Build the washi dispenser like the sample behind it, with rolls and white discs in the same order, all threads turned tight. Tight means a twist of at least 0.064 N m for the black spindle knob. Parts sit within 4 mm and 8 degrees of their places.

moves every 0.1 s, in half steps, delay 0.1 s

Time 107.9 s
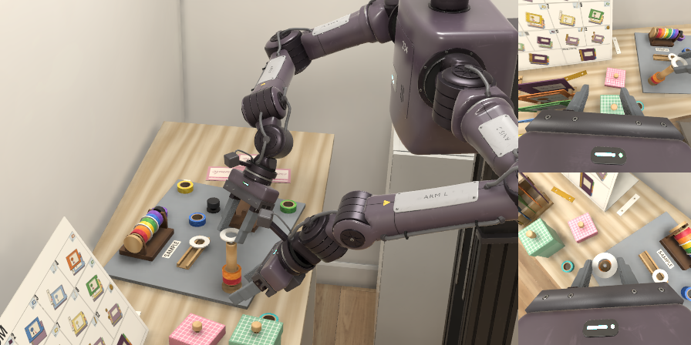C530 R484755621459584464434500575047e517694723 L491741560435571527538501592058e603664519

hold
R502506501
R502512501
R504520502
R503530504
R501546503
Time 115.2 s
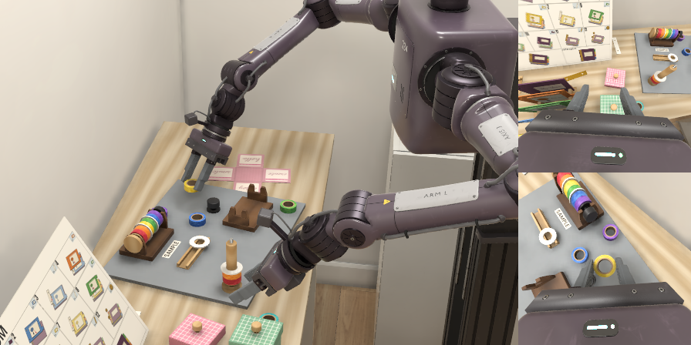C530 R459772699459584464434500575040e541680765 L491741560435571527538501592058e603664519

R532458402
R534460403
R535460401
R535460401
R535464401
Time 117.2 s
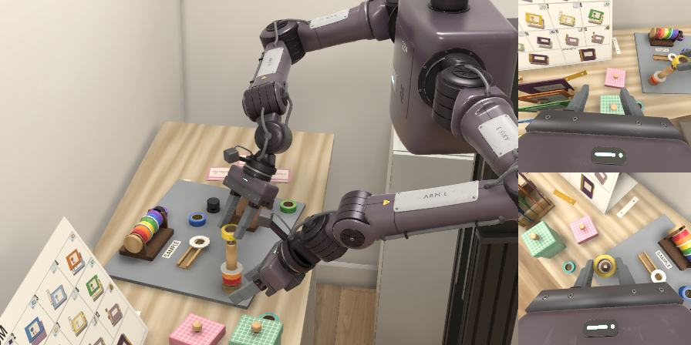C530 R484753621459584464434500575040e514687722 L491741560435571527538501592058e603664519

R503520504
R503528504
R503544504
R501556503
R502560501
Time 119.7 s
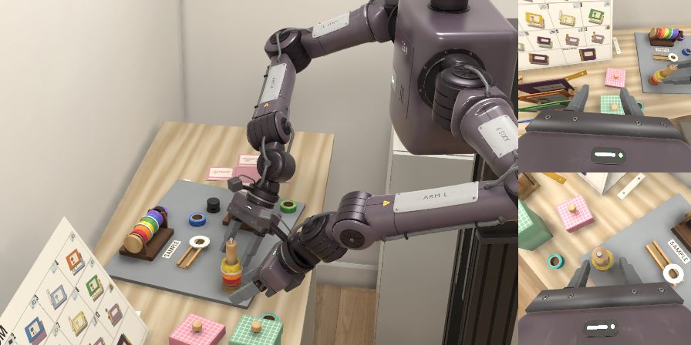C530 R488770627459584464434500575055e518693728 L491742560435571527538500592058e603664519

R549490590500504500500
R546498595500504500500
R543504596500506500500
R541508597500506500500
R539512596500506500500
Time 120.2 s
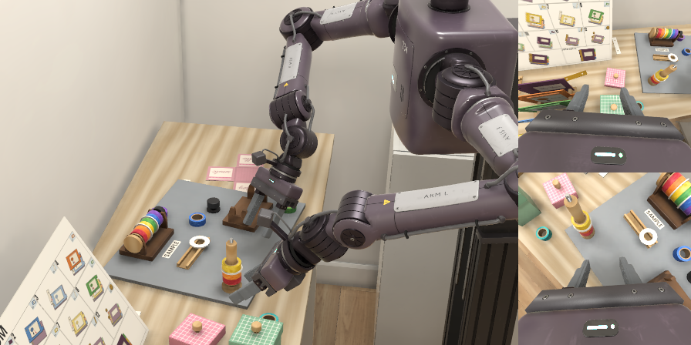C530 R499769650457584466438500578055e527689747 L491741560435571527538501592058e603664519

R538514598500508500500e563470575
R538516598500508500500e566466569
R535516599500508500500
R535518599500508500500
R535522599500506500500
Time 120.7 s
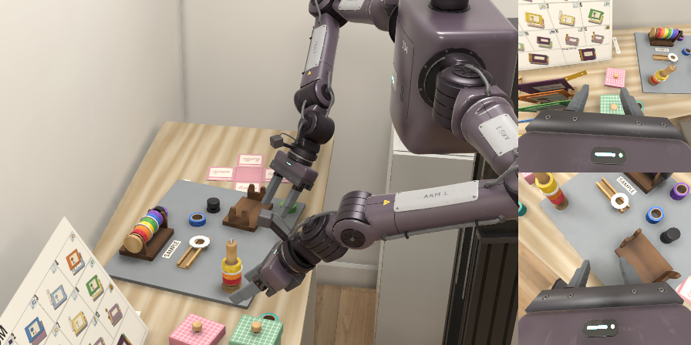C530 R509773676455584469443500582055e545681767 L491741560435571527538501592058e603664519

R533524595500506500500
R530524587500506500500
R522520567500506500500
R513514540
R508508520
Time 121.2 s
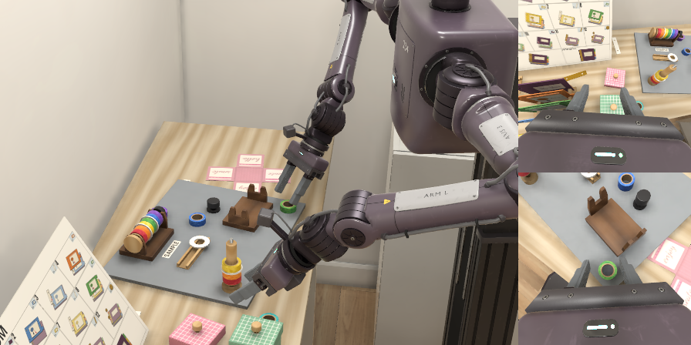C530 R516779699454584472448500585055e564673777 L491741560435571527538501592058e603664519

hold
R502500501
hold
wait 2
R503500499
hold
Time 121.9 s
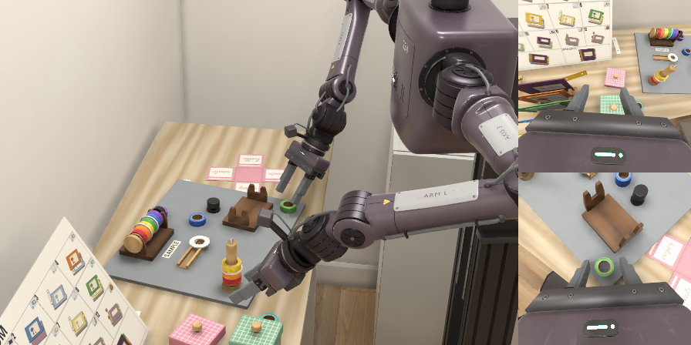C530 R516780700454584472448500585055e566673778 L491741560435571527538501592058e603664519

hold
hold
R502506501
R502512501
R503520499
R503526499
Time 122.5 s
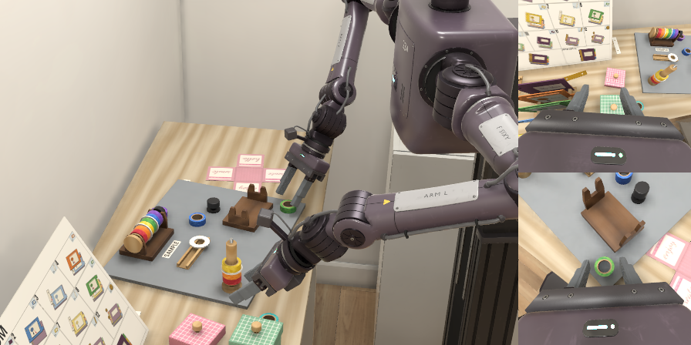C530 R516782700454584472448500585055e565674777 L491741560435571527538501592058e603664519

R502524501
R501516498
hold
hold
R502498501499500502484
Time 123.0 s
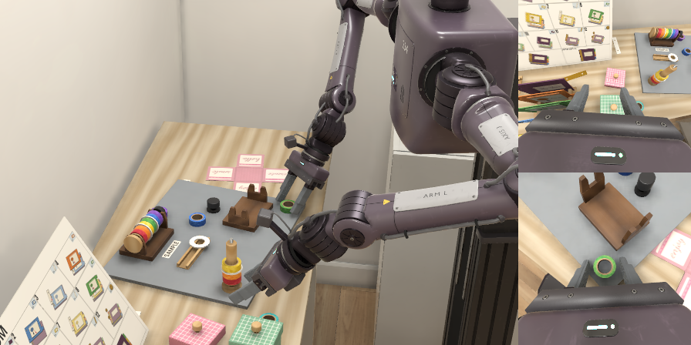C530 R516787699454584472448500585055e562677776 L491741560435571527538501592058e603664519

hold
hold
R502500501
hold
hold
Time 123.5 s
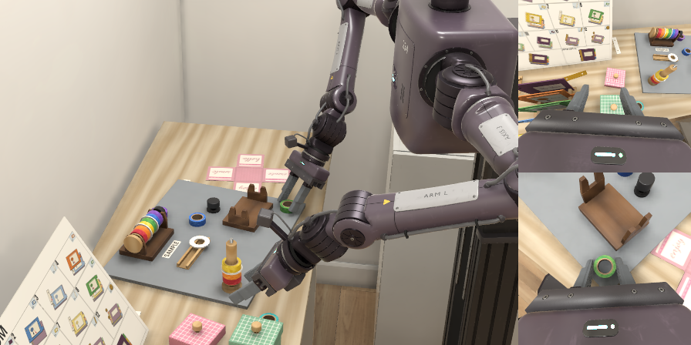C530 R516787699453584472448500585041e562677776 L491741560435571527538501592058e603664519

R502500501500500500497
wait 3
R500488496
R497474485
R486458461
R476448441500498500500
R468446426500496500500e449506481
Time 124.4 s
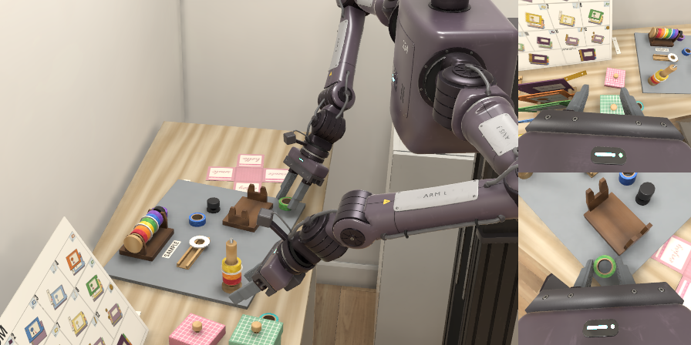C530 R515781695453584472448500585040e561676776 L491741560435571527538501592058e603664519

R467450418500494500500
R466452416500494500500
R467452414501494498500
R466452413500494500500
R465456415500494500500
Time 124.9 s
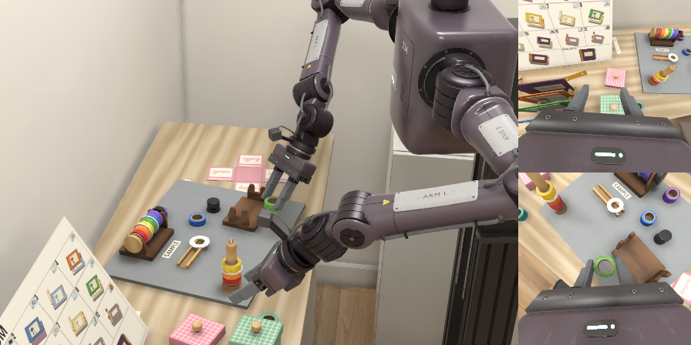C530 R506768673455584469444500583040e544679767 L491741560435571527538501592058e603664519

R465458415500494500500
R466458413500494500500e424502419
R467460411500494500500e429498415
R466462413500494500500
R467466411500494500500
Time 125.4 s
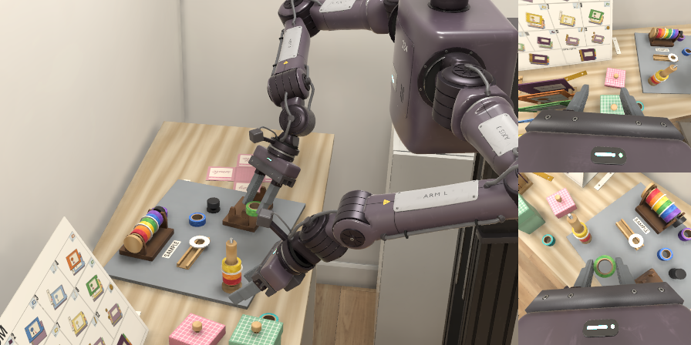C530 R495756648457584467439500579040e524681747 L491741560435571527538501592058e603663519

R465470410500494500500
R466484416500494500500
R470496426500494500500
R481506450
R490510475
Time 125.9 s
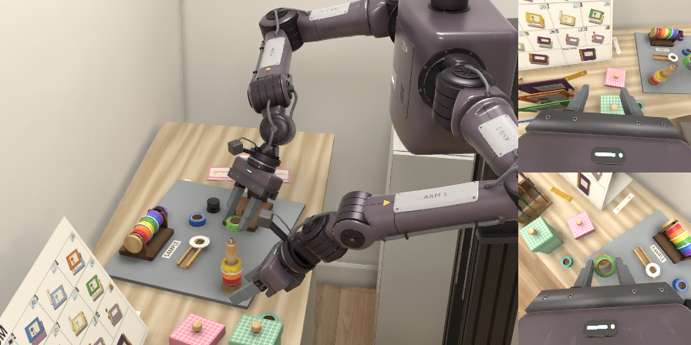C530 R485751625459584465435500576040e513682725 L491742560435571527538501592058e603664519

R498508495
R502500501
hold
hold
hold
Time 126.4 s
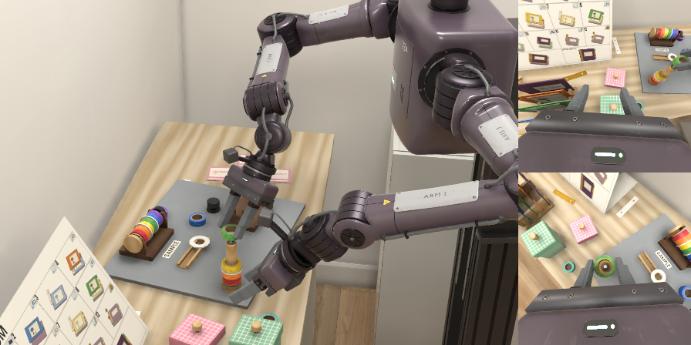C530 R484753621459584464434500575040e512682721 L491741560435571527538501592058e603664519

hold
hold
R500498504
hold
hold
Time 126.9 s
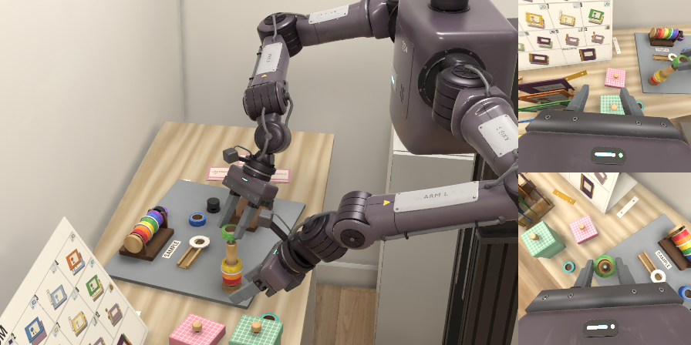C530 R484753621459584464434500575040e512682721 L491741560435571527538501592058e603664519

hold
R504504502
R504510502
R504516502
R504524502
R504536502
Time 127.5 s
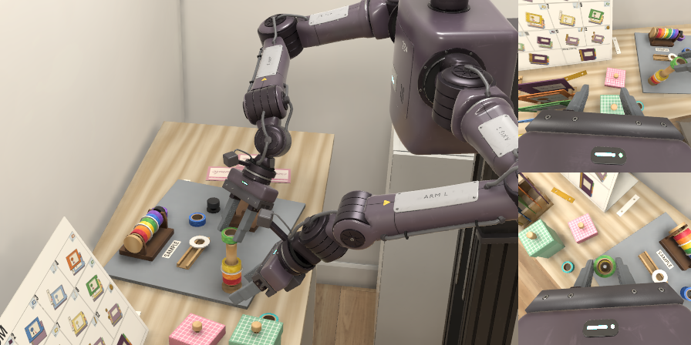C530 R484755621459584464434500575040e513683721 L491741560435571527538501592058e603664519

R504544502
R501548503
R501548503
R504534502
R504516502500500500515
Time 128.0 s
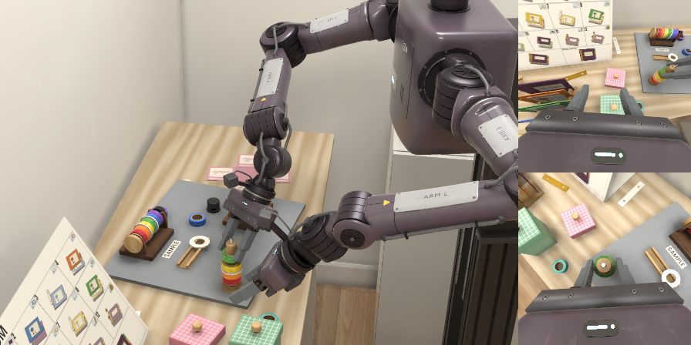C530 R484768621459584465434500575040e514688720 L491741560435571527538501592058e603664519

hold
hold
hold
hold
hold
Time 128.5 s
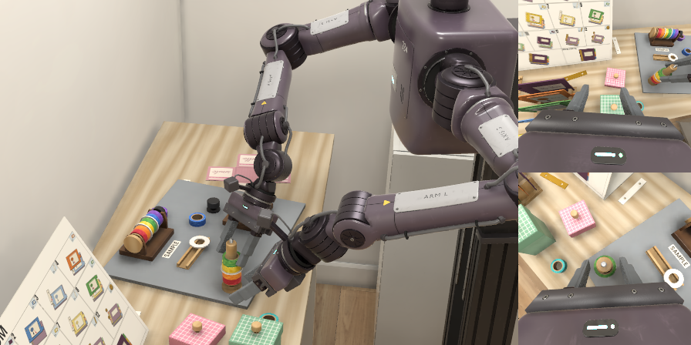C530 R484769621459584465434500575055e514689720 L491741560435571527538501592058e603664519

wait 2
R508490511499500502506
R518480522
R527470545500498500500
R529468566
R513482581500496500500
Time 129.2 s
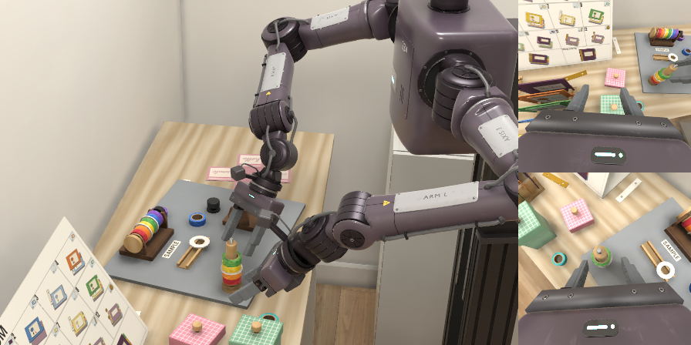C530 R489764630459584464434500575061e516686730 L491741560435571527538500592058e603664519

R492498586500492500500
R470516581498490499500
R450528571498488499500
R440538561500488500500e515490528
R435542552500488500500e505494512
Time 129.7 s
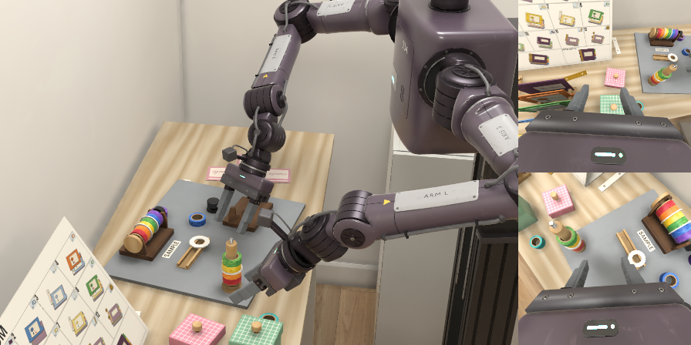C530 R481768649463584460428500569061e523682745 L491741560435571527538501592058e603664519

R436546546500490500500e500502500
R441546542500492500500
R458536530500494500500
R474522516499496502500
R489510508
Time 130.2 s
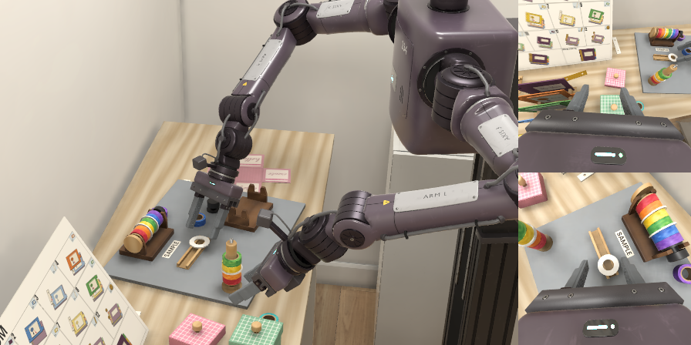C530 R466779659466584458422500563061e523683746 L491741560435571527538501592058e603664519

hold
hold
hold
R504506502
R502512501
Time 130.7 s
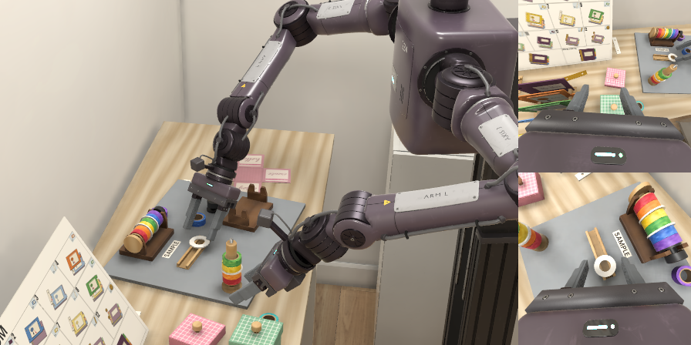C530 R465780659466584457422500563061e523683745 L491741560435571527538501592058e603664519

R502520501
R502524501
R504522502
R504514502
R501506503
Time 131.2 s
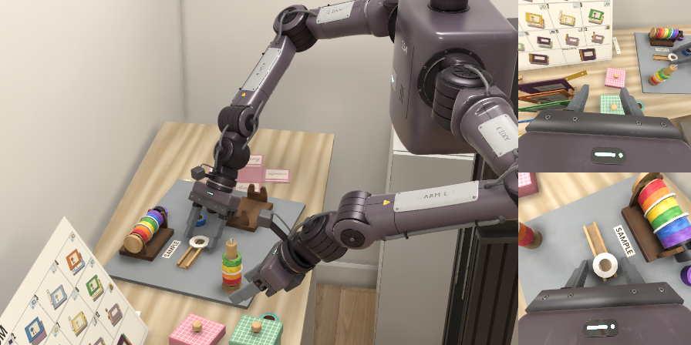C530 R465786659466584457422500563061e523686743 L491741560435571527538501592058e603664519

R501500503500500500500
hold
R501498503500500500483
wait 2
R502498501
hold
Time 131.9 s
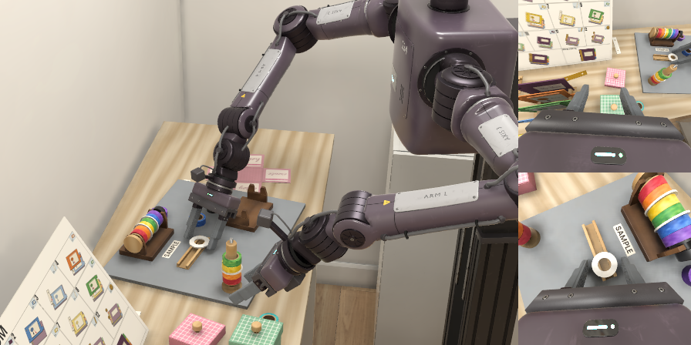C530 R465787659466584458422500563060e523687743 L491741560435571527538501592058e603664519

hold
hold
hold
R503484499
R504464496
R510440485
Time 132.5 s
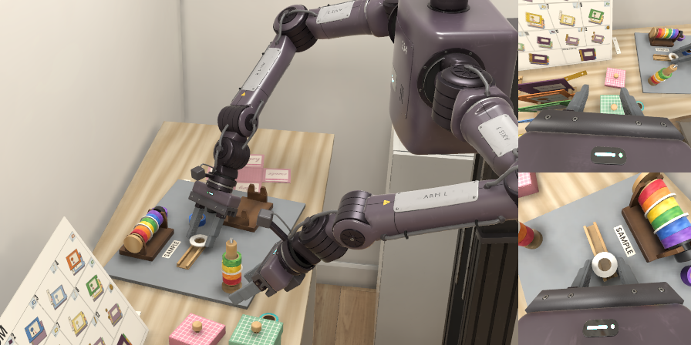C530 R465784659466584457422500563047e523686743 L491741560435571527538501592058e603664519

R519422471
R524416456
R531420444
R536428433
R541436429
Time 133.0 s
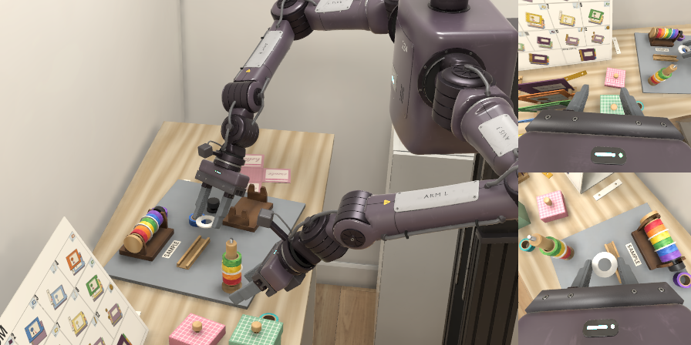C530 R471764648466584458422500563047e521679744 L491741560435571527538501592058e603664519

R543444423e470482449
R545454420
R542474422
R539496432
R527510455
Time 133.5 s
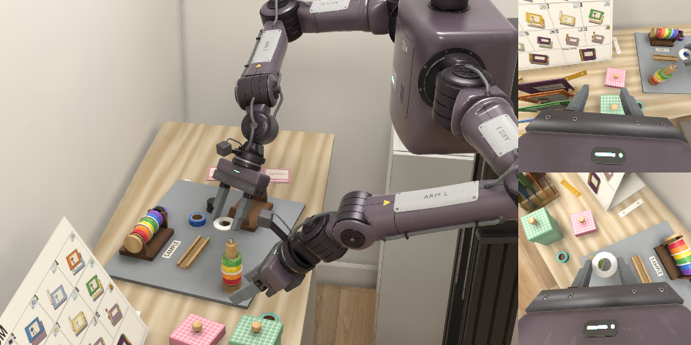C530 R482753626466584458422500563047e514676731 L491742560435571527538501592058e603664519

R515514479
R504510496
R502502501
hold
hold
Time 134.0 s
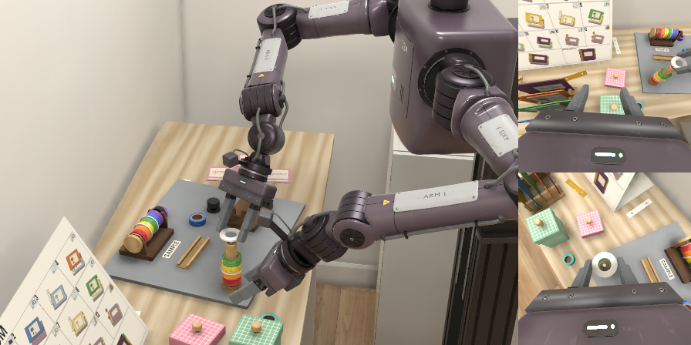C530 R484755621466584458422500563047e512678725 L491741560435571527538501592058e603664519

R504504502
R504512502
R503522504
R503532504
R503542504
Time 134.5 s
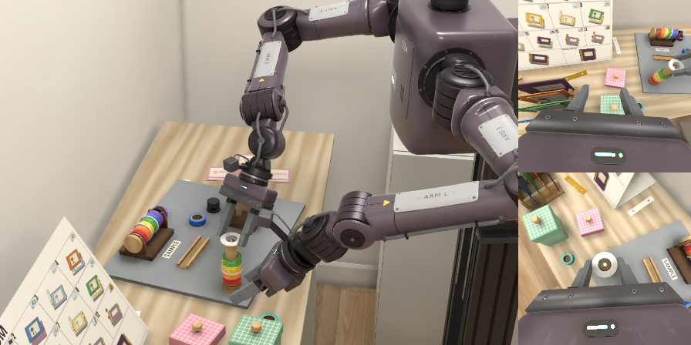C530 R485759621466584458422500563047e512680724 L491741560435571527538501592058e603664519

R502546501
R502536501
R501518503500500500515
R503508504
hold
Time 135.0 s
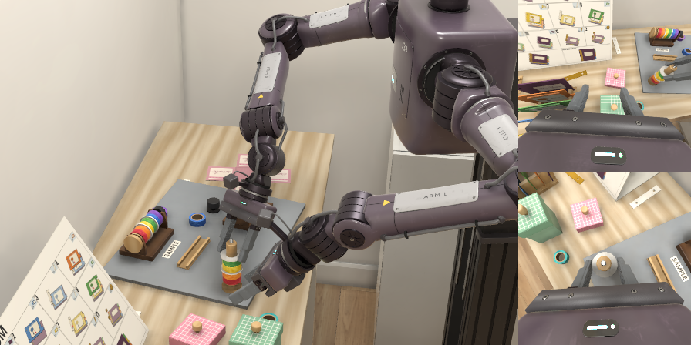C530 R485768621466584458422500563047e513684723 L491741560435571527538501592058e603664519

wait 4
R501498503
hold
hold
R504486513
R508474529
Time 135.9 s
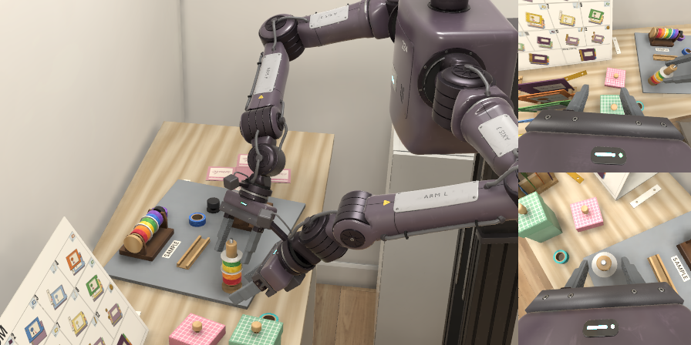C530 R485768621466584458422500563062e514685723 L491741560435571527538501592058e603664519

R506468555
R501470577499500502494
R488484590
R478502596
R468514598
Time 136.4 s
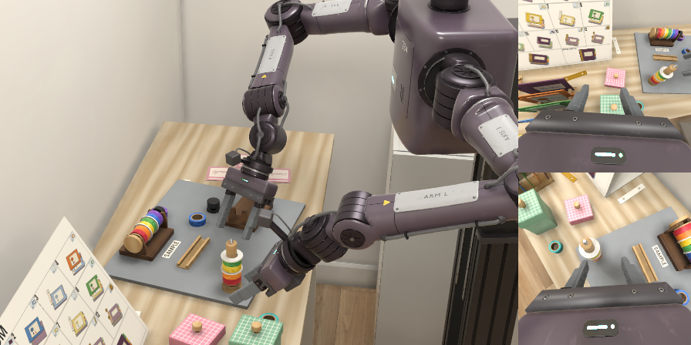C530 R484762637465584457422500563062e518679739 L491741560435571527538501592058e603664519

R464520594
R458526591e528488541
R457530588
R457534586500500500500
R458540587
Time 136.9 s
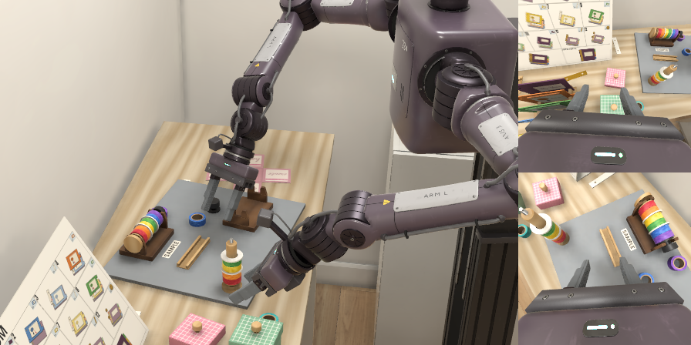C530 R472769665466584457422500563056e528676755 L491741560435571527538501592058e603663519

R457540581
R460540574
R470532554
R483520534
R495508515
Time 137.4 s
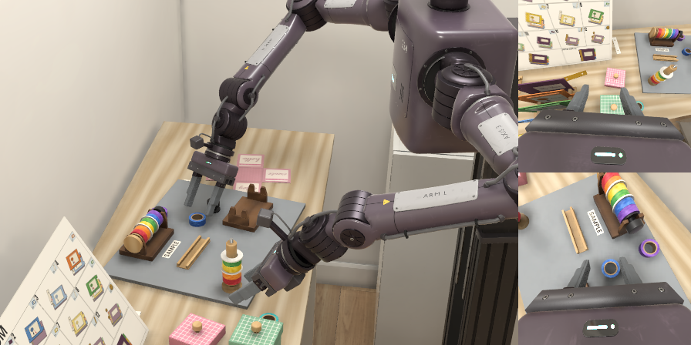C530 R463779682466584457422500562056e531678757 L491741560435571527538501592058e603663519

R500502504
hold
hold
R502510501
R502522501
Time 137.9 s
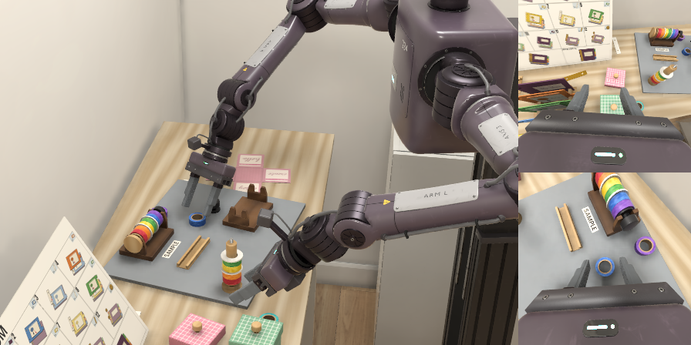C530 R461780684466584457422500562056e531679757 L491741560435571527538501592058e603663519

R502528501
R503526499
R504516500
hold
hold
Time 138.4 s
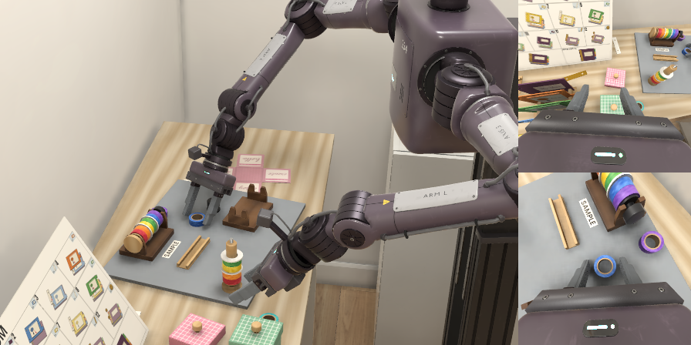C530 R462786684466584457422500562056e530682755 L491741560435571527538501592058e603663519

R502498501500500500483
hold
hold
hold
hold
hold
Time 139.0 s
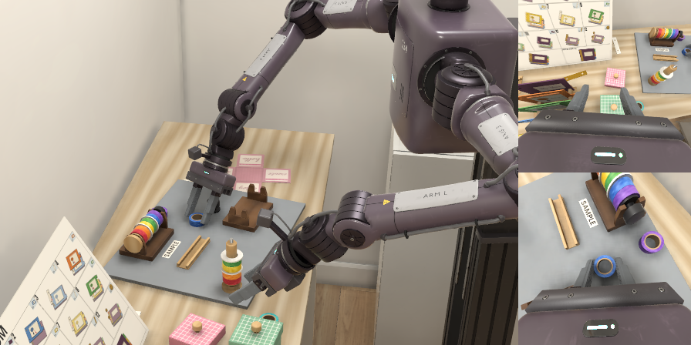C530 R462786684466584458422500562041e530682755 L491741560435571527538501592058e603663519

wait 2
R503484495
R508468484
R516450459
R525438437
R531434421
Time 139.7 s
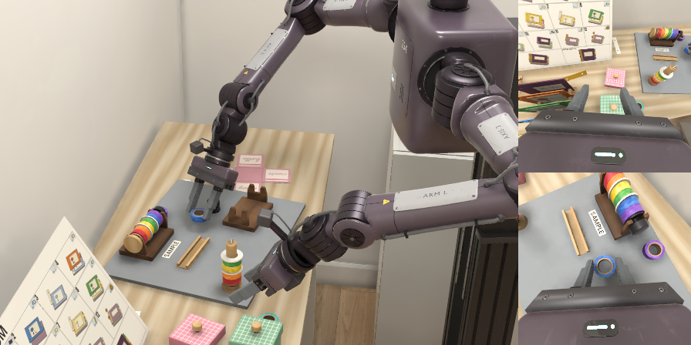C530 R464778677466584457422500562041e530680755 L491741560435571527538501592058e603663519

R533436413e472482475
R534440412
R535442410
R535444410
R535446408
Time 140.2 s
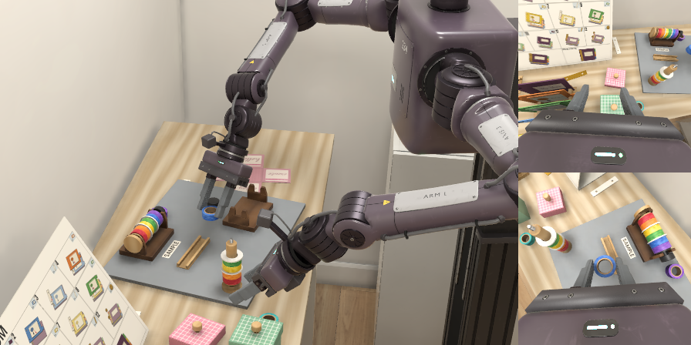C530 R472762653466584458422500563041e523675749 L491741560435571527538501592058e603664519

R536450406
R536456406
R535468408e465494424
R534484416
R524500443
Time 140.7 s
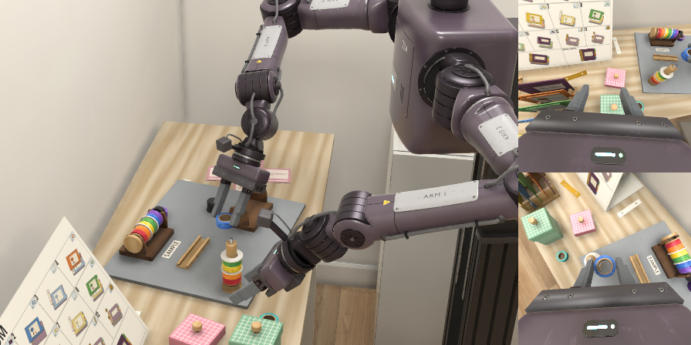C530 R482751627466584458422500562041e514674732 L491741560435571527538501592058e603663519

R513510471
R507508490
hold
hold
hold
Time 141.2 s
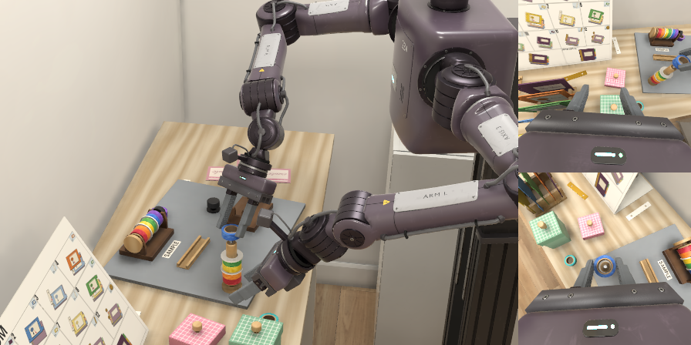C530 R484752621466584458422500563041e511676724 L491741560435571527538501592058e603663519

R502506501
R502514501
R503520504
R503528504
R501538503
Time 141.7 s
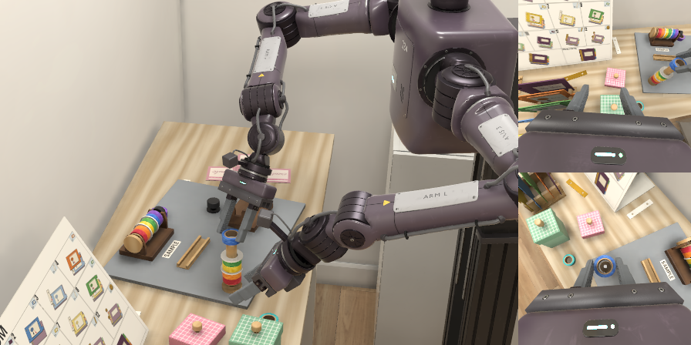C530 R484756621466584458422500562041e512677724 L491741560435571527538501592058e603663519

R501544503
R501532503
R504518502500500500515
R504506502
hold
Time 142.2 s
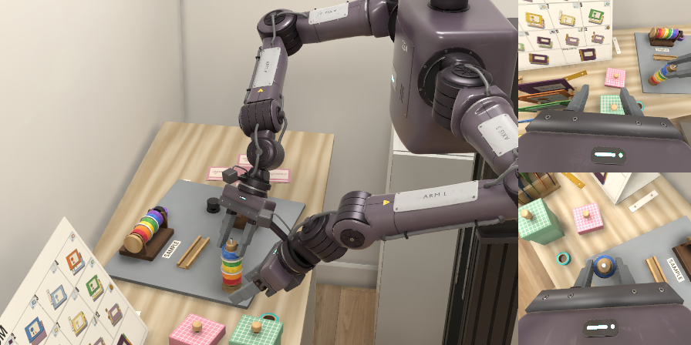C530 R484765621466584458422500562041e512681723 L491741560435571527538501592058e603663519

hold
hold
hold
R502482505
R503466513
R501462534
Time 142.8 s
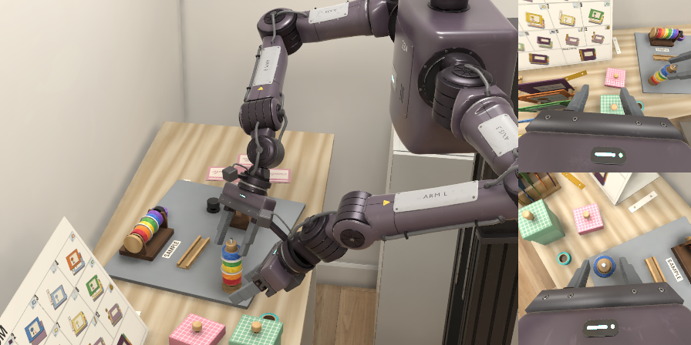C530 R484762621466584458422500562056e512681723 L491742560435571527538500592058e603663519

R496466561
R481482582
R464498594
R453510593
R446514589
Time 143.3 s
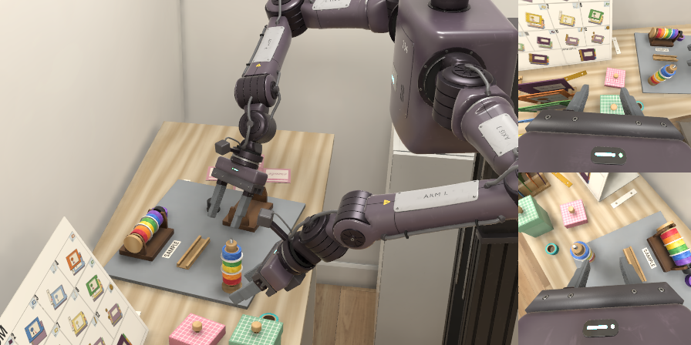C530 R478758640466584458422500562056e517676739 L491741560435571527538501592058e603663519

R442516587e522488540
R440518586
R437518585
R438522583
R437526580
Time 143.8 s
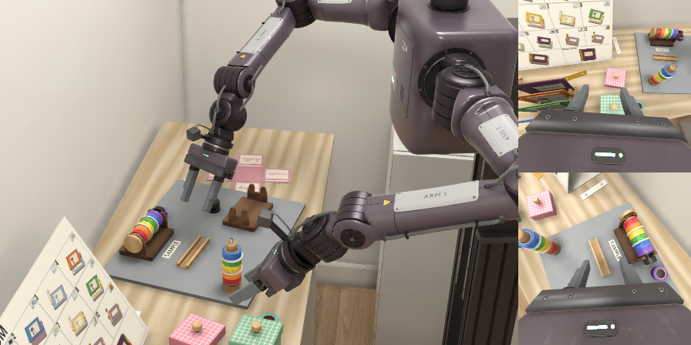C530 R461763664466584458422500562056e523673750 L491741560435571527538501592058e603664519

R436528577
R436532577
R438536574
R445544564
R455548553
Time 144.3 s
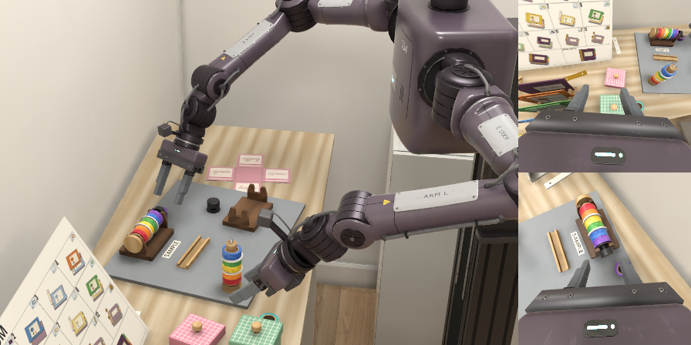C530 R444772684466584458422500562056e524676750 L491741560435571527538501592058e603664519

R471540535
R486526518
R496512507
hold
hold
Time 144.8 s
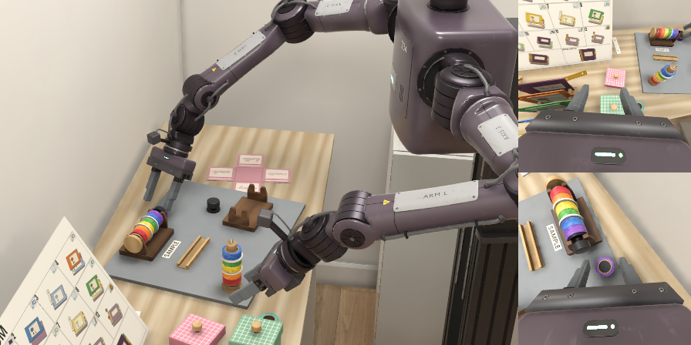C530 R438780691466584458422500562056e521681744 L491741560435571527538501592058e603664519

hold
R502510501
R502522501
R504528500
R504526502
